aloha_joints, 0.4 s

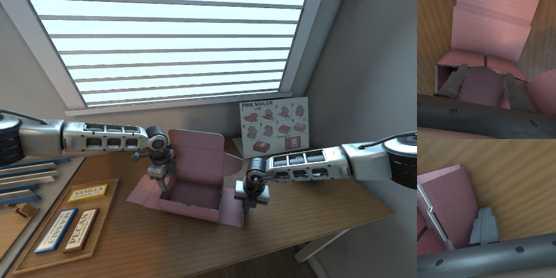R joints 85 29 -120 96 -99 58 -100, 412 -125 13, 0 0 -100, -15 -99 0, 0. L joints 90 39 -112 95 88 -67 138, 460 187 85, 1 0 -100, 99 -14 1, 60. Torso joints 436. Base. Camera 125 5 544, 80 5 -59, 6 -100 0
[1.572, 0.687, -1.960, 1.651, 1.533, -1.175, 2.403, 0.55, 1.482, 0.499, -2.100, 1.682, -1.733, 1.014, -1.742, 0.00, 0.436, 0.000, 0.000, 0.000]

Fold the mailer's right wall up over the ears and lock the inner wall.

[1.551, 0.684, -1.971, 1.641, 1.525, -1.157, 2.393, 0.54, 1.490, 0.519, -2.088, 1.698, -1.719, 1.006, -1.757, 0.00, 0.435, 0.000, 0.000, 0.000]
